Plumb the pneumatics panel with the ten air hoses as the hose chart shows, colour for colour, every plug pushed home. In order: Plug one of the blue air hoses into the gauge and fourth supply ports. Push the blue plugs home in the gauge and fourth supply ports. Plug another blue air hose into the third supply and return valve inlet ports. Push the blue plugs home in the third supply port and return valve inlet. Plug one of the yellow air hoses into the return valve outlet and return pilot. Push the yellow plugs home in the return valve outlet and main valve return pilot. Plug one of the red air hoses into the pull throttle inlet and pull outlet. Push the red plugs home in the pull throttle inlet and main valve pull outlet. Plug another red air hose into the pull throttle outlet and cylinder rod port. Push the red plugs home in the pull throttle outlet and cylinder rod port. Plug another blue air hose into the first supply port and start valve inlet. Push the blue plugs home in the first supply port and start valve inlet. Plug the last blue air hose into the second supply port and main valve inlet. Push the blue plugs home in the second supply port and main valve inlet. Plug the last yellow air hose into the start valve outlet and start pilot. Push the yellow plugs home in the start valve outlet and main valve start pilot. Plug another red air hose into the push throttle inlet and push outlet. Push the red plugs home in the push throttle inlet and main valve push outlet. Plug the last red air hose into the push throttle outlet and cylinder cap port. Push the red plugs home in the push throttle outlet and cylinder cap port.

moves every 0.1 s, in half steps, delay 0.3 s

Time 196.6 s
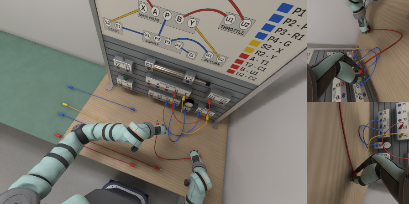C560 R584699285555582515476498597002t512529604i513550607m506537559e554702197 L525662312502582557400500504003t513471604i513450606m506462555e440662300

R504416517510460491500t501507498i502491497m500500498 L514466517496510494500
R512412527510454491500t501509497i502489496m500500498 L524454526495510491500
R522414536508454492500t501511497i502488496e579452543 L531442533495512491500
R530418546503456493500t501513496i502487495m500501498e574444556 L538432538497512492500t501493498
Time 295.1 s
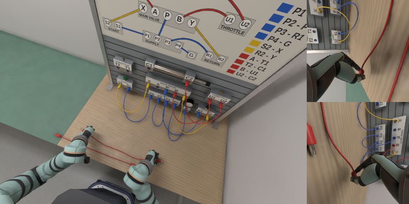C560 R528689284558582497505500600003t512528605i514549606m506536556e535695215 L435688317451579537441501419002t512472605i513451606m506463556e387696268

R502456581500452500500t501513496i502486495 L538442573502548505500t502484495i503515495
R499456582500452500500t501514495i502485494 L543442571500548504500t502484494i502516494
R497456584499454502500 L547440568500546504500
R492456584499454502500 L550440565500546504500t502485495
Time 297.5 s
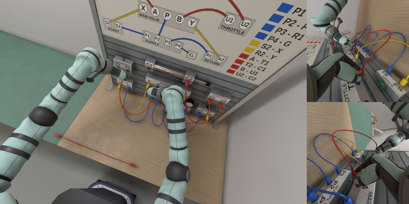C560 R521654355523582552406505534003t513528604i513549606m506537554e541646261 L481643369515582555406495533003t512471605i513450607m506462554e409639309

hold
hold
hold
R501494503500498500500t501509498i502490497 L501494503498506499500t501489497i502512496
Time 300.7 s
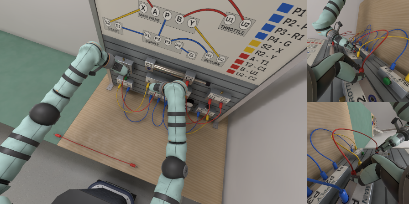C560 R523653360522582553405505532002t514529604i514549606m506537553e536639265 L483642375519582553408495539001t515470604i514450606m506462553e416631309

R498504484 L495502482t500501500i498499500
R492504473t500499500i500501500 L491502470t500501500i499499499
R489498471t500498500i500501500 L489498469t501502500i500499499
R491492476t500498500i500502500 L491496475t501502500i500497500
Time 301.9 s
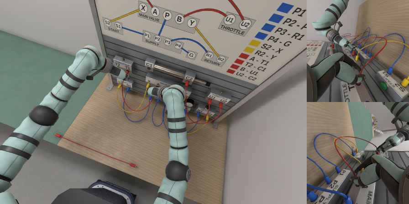C560 R521654355522582553405505532002t513529604i513550605m505536562e540645261 L481643369518583553408495539002t513471604i513450605m505464562e410638309

Rt500504500i501495500 Lt500496500
Rt500505500i500495499 Lt499496500i500505500
Rt500506500i501494499 Lt500495500i501506499
Rt500507499i501494498 Lt500494500
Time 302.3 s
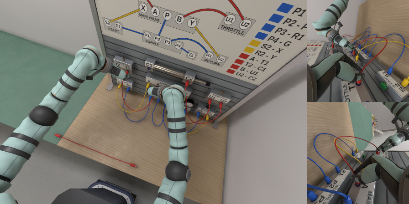C560 R521654355522582553405505532000t513532605i514546606m505537563e540645261 L481642369518582553408495539000t513468605i514454606m505464562e410638309

Rt500502499i501493498 Lt500492499i500502499
Rt501513495i502488495m500500499 Lt500491497i501509497
Rt502523490i504478490m500500497 Lt501481492i503519492m500500498
Rt503531485i505472484 Lt503472486i506528486m501500497
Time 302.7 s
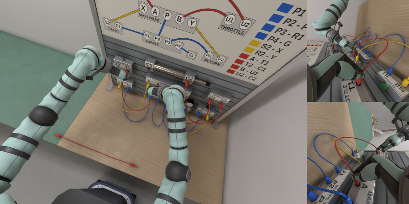C560 R521654355522582553405505532000t513533605i514545606m505537563e540645261 L481642369518582553408495539000t513467606i514454606m505464562e410638309

Rm500500497 Lt503469484i506530483
Ri505475486m500500497 Lm500500497
Lm500500497
Rm500500497 Lt502471485i506527484
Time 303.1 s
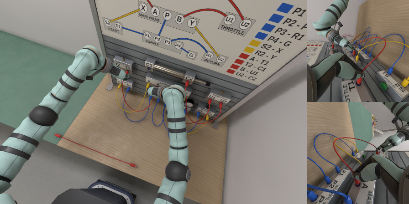C560 R521654355522582553405505532000t513536605i514542605m505537560e540645261 L481642369518582553408495539000t513467605i514456606m506464560e410638309

Lm500500497
Rm500500497
R502496501 L500498500m500500497
R503496503m500500498 L502496505
R503498508m500501498 L502498510m500499498
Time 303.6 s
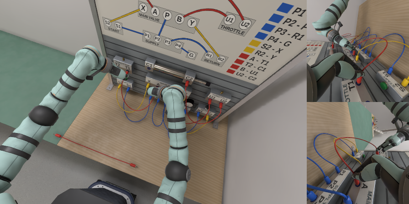C560 R521654355522582553405505532000t513536605i514542605m506537556e540645261 L481642369518582553408495539000t515465605i514458605m505464556e410638309

R505500513 L505502513
R507502518 L505502519m500499499
R508506521 L505504524
R510506522i505474485 L504506526
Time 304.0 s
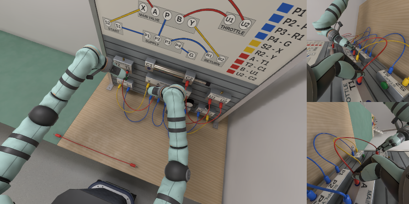C560 R521653356522582553405505532000t513536605i514542605m506538553e539643262 L481642370519583553408496539000t515465605i514458605m505463553e412636309

R509508524 L504508526
R509508524
hold
hold
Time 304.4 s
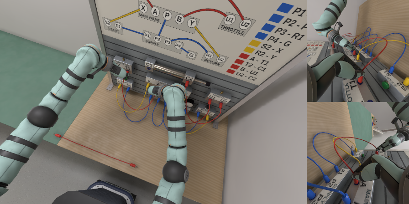C560 R522653356522582553405504532000t514535605i515542605m506538553e537641263 L482641370519583553408495539000t516465605i515458605m505463553e414634309

R509510524 L504508526
R508512523 Li505526485
L502504520
R507510518
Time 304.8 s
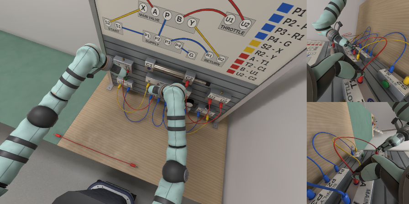C560 R522653358522582553405504532000t514535605i515543605m506538553e537641264 L482641371519583553408496539000t516465605i515459605m505463553e414633309

hold
R507510518 L504504521
hold
hold
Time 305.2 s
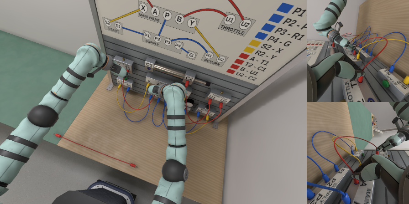C560 R522653358522582553405504532000t514535605i515543605m506538553e537641264 L482641371519583553408495539000t517465605i515459605m505463553e414633309

hold
R502510510t501525487i504477487m500500501 L500504511t499474487i503523487m500500501
R499510502t500510495i501491495m500499504 L497504501t498489494i501508495m500501504
R500508500t499493499i499508500m500500505 L496502498t496507499i498490500m500499506
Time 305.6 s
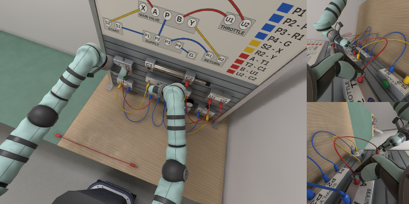C560 R522653358522582553405504532000t514535605i515542605m506538553e537641264 L482641371519583553408495539000t517465605i515459605m505463553e414633309

R501500498t499487500i498515500m500499507 L496496498t496513499i498484500m500501508
R498486490t499485500i499517500m500498505 L493484491t495515500i497482501
R493474482501500498500t499488500i499511500m500499503 L493474482502498501500t498510500i497483501
R491474475503508497500t500496500i500503500m500500502 L492474477504490500500t500503500i499493500m500500501
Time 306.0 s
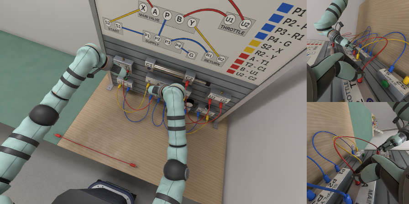C560 R522655358522582553405505532000t513530604i514548605m506537558e539643263 L481642372518583553408495539000t514470604i514455604m505463559e412635309

R492478468506518496500 L490480474508482501500i500501500
R492482457509528493500t500501500e518532479 L482486466513472501500e472534499
R492490449512536492500t500501500e520540474 L472492459518462499500e462544497
R498500440512542492500e524544469 L460504457519456497500e452548495
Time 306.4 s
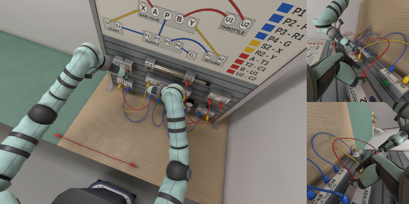C560 R520650352530580553409506542014t513520604i513558605m506536562e542645260 L479637367512580559404493529014t513479604i512441605m505464562e408637310

R501512431513542495500e522548464 L453516453517456496500e451548492
R505524422512542497500e520554459 L445530450515456496500e450552485
R510532417512544498500e512554457 L437540449512456492500e450554479
R510538415511542500500e506556457 L433550447508456492500e455558474
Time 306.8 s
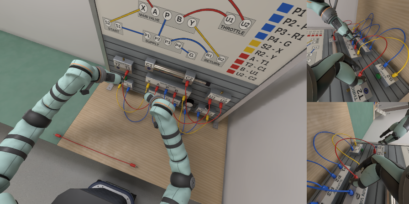C560 R520650340547573549424505565013t513521604i513558605m506536562e548656252 L471638359495572569400493499013t513479604i513442605m505464562e397648309

R510540415507540503500e497558457 L433554447505458493500
R510544417505540504500 L437558449503460493500
R509544419502538505500 L439560450499462491500
R509544419501538507500 L440562448497462492500
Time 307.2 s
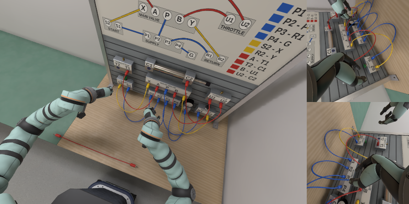C560 R523658321560570539448498585013t513521604i513558605m506536562e550669242 L456649348476567570406501467013t513479604i513442605m505464562e386660303

R506544420501538507500 L441562444496460494500
R505546422499538508500 L446562444494460493500
R505546422496540509500 L449564446492458492500
R504546425496542509500 L454566445491456492500
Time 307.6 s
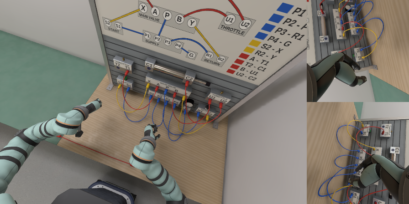C560 R525670301565573521478492597013t513521604i513558605m506536562e544683231 L441665334461571559421508439013t513479604i513442605m505464562e380675293

R501546431496544509500 L458566447488456493500
R500544444493544510500 L467562455485454494500
R499542456491542511500 L476556464485456495500e561554415
R500534474492534509500 L486542477488464497500e558538431
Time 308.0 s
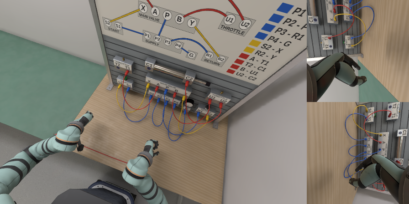C560 R526680285562579499510493599013t513521604i513558605m506536562e530696220 L431680322451578539446507416013t513479604i513442605m505464562e383691276

R501522487496524505500 L494526489492474499500e545520456
R501510494497512501500 L498512495e527508479
L500504496497498501500e509502495
hold
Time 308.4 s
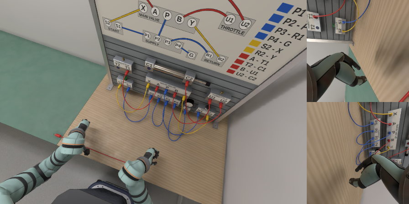C560 R526687279555582484531498595013t513521604i513558605m506536562e517700216 L428688317447582521466502406013t513479604i513442605m505464562e394699262

R498496499
hold
hold
hold
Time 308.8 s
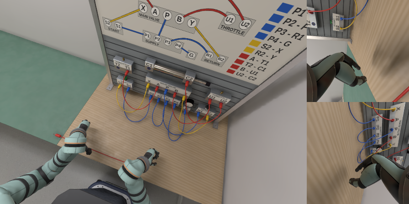C560 R526687279555582482532499595013t513521604i513558605m506536562e516701216 L428688317446582519467501405013t513479604i513442605m505464562e395700261

hold
L500496500
R500498500
L500498500
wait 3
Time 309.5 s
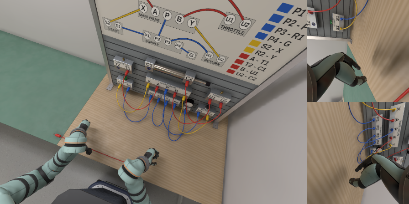C560 R526687279555582482532499595013t513521604i513558605m506536562e516700216 L428688317446582519467501406013t513479604i513442605m505464562e395700261

B498504500
B493515500
B487529500
B482539500
B480544501
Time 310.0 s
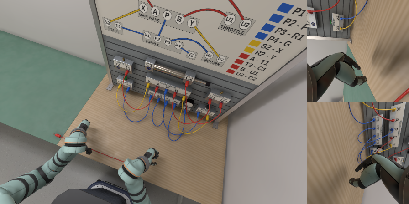C560 R523688279554582482532499595013t513521604i513558605m506536562e513701216 L424688317445581519467500406013t513479604i513442605m505464562e392700261

B481543501
B484534500
B490520500
hold
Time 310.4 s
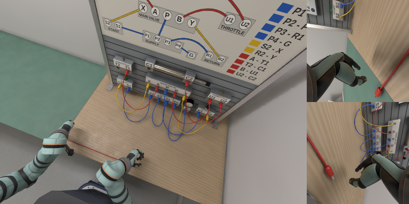C560 R499687277555581483532499595013t513521604i513558605m506536562e493700214 L401688315446582519467501405013t513479604i513442605m505464562e372700259

hold
hold
hold
hold
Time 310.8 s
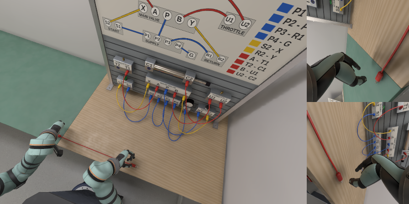C560 R498688277554582482532499595013t513521604i513558605m506536562e488700214 L400688315446582519467501405013t513479604i513442605m505464562e367700258

hold
hold
hold
R499514493 L498510484500502500500
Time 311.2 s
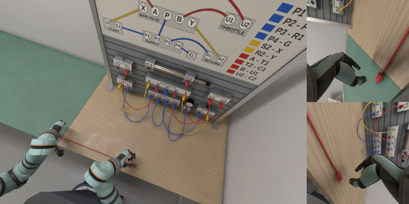C560 R497687277555582483532499595013t513521604i513558605m506536562e487700214 L398688315446582519467501405013t513479604i513442605m505464562e366700258

R495530487500502500500 L491526470500504500500
R492538483 L491534466
R494540484 L491536470500502500500
R498534490499502502500 L497530481
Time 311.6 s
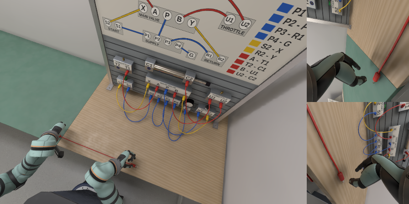C560 R497691276555582482532499595013t513521604i513558605m506536562e489701211 L398692312446582520466501406013t513479604i513442605m505464562e363701256

R502522496t500502500i500499500 L501520494t500498500i500502500
R500512500t500505500i500497500 L498512499t500496500i500504500
R498504499 L498504499t500496500
R499502497t501505500i500497500 Lt500496500i500504500
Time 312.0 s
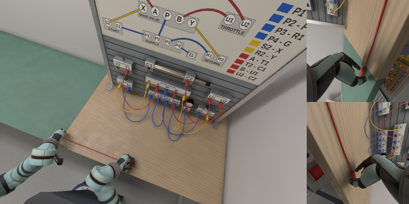C560 R496699274554582481534499594012t512522604i513557605m506536562e493702205 L397699308446582521465501406012t513478604i513443605m505464562e356701252

Rt501505500i500496500 L500500500t501496500i501504500
Rt502505500i501495500 Lt501496500i501504500
Rt502505500i501494500 Lt501496500i501505500
Rt502505500i501494500 Lt501496500i501505500
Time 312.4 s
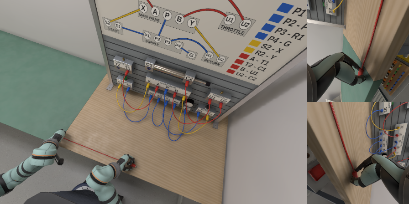C560 R496699274554582481534499594009t511526605i512557605m506536562e493702205 L397699308446582521465501406007t512474604i513446605m505464562e355701252

Rt501505500i501493500 Lt501496500i501506500
Rt501505500i501491499 Lt501498500i501505499
Rt501506500i502490499 Lt501494498i502509497m500500499
R502502501500498500500t501504499i501491498 L500500500500502500500t502489496i503514495m500500497
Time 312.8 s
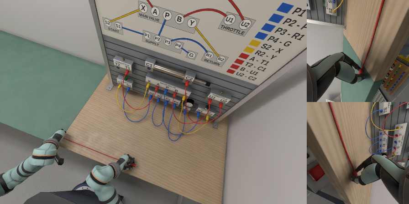C560 R496699274554582482534499594003t512530605i512556606m506536562e493702205 L397699308446582521465501406003t512471605i513448606m505464562e355701252

R502490510499490502500t501509497i502486496m500500499e518494510 L508488508499510502500t502487495i503515494
R502474520498482506500t502514494i503483494m500500497e520490524 L521472518497518503500t501486495i502515494m500500497e511490535
R505450539497470507500i502486495 L537450529494530504500t501488496i501512496m500500497e529482554
R506434551498458510500t502510496i502491497m500500497 L551436537493540506500t501493498i501508498
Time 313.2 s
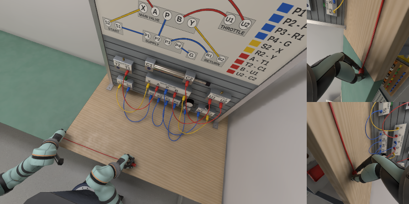C560 R496698275555582483530499595001t512531605i513552606m506536562e495701206 L398698309447582523462501407001t513470604i514450606m505464560e355701254

R507430555498454510500i502490497m500500497 L562432538493544506500i501507498m500500497
R509428554501452509500t502513495i502488496 L569434532494546504500t501491497i501509497
R509426550501452507500t502514495i502486495m500500497e547458553 L574438521494546504500t501490497i501511497m500500497e546462561
R510424543501452507500t502515495i502485495 L578440512495548502500t501488496i502512496e548460556
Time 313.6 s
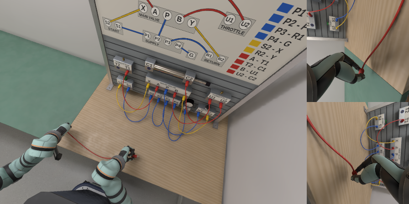C560 R497686286552585497502503600001t512531605i513552606m506537558e500697217 L409686317451581533438494422002t512471604i513449606m506463557e364696266

R509422534503454508500t502516494m500500497 L580440502495548502500t501487496i502513496m500499498e543454556
R509420524504454506500t502515495 L580440491496546500500t502486495i503514495e539448556
R506416511505454504500m500501498 L576438481496546498500m500499499e531442555
R502412501506454502500e566434524 L574436471494544498500e526438555
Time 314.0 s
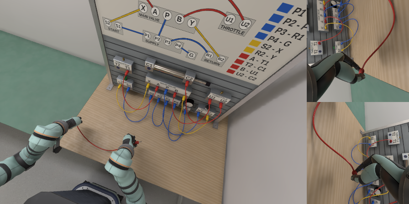C560 R499668298543588518462500592000t512531605i513552606m506537554e508687229 L429672321464581546412488453002t512471604i513450606m506463554e376687279

R499408487505456498500 L568434459495544496500e516428559
R498408475505456498500 L563434451498544495500e505424559
R494408465504456495500 L552436446498542495500e516438538
R490408457504456491500 L543438445499542493500
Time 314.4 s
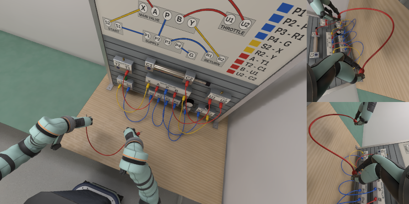C560 R500651299536588533435498576001t512531605i513552606m506538553e522673235 L445660316480583552402488482002t512470604i515450606m506462553e382673291

R489418454504456491500 L535444445501544492500
R491432455502458490500 L525454452503544493500
R494454469502466490500 L513470469503534493500
R496476485501478492500 L503484484501522494500e514514488
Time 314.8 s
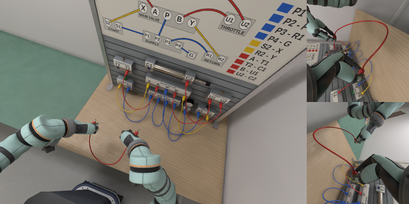C560 R498630289526584548411501546001t513531605i513552606m506538553e533656236 L457646303504583556402492519002t512470604i515450606m506462553e388662297

R496490494500488496500t502513495i502487495 L499492493499512497500t503491497i500510496
Rt501509497i501491497 Lt503494499i499507498
Rt501507498i501492498 Lm500500501
Rt501508497m500500501 Lt502493498
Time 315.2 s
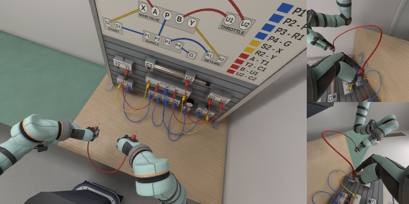C560 R498625286523582553406505533001t513531605i513552606m506538553e537649235 L459643300515582555406495533002t513471604i514450606m506462553e390663296

Lt501493498i501507498
hold
hold
hold
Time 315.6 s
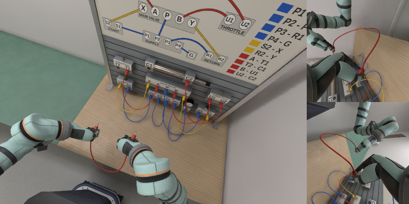C560 R498625286523582553406505533001t513531604i513553606m506538554e537649235 L459643300515582555406495533003t514471605i513449606m506462554e390662296

R496496498
R494496498 L494496498
Lt499493498m500501501
hold
hold
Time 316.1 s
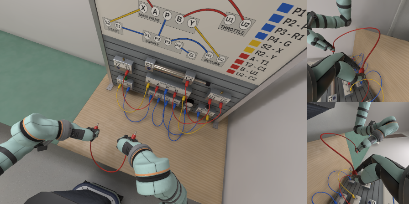C560 R497625286523582552406505533001t513531604i513553606m506538554e537649235 L458643300515582555406495533003t514471605i513449606m506462554e390662296

hold
B503500500
B514500500
B528501500
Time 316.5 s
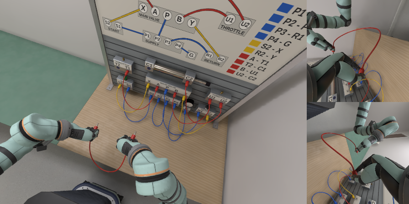C560 R497625286523582552406505533001t513531604i513553606m506538554e537649235 L458643300515582555406495533002t513471605i513449606m506463555e390662296

L502504512 B538501500
B542500500
R498498504 B538500500
B527501500
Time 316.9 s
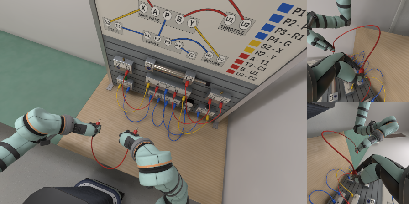C560 R500625296523582553406505533001t513531604i513553606m506538554e540649246 L461642309515582555406495533002t513471605i513449606m506463555e394663306

B513500500
hold
hold
hold
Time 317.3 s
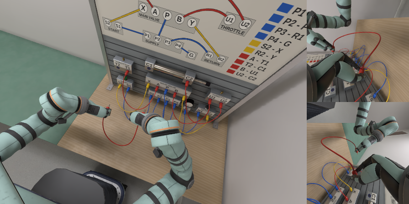C560 R505626309523582552406505533001t513531604i513553606m506538554e545648257 L466643323515582555406495533002t513471605i513449606m506463555e397662318

hold
hold
hold
hold
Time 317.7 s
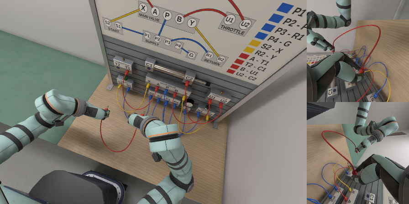C560 R505625307523582553406505533001t513531604i513553606m506538554e544649257 L466643321515582555406495533002t513471605i513449606m506463555e398663317

hold
hold
hold
hold
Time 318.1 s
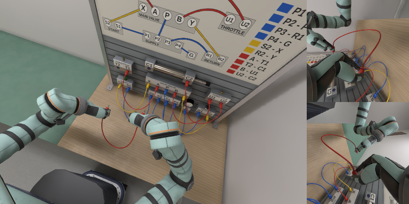C560 R505625307523582553406505533001t513531604i513553606m506538554e544649257 L466643321515582555406495533002t513471605i513449606m506463555e398662317

hold
hold
R495496515 L495496515t499494498
R495496537 L495496537
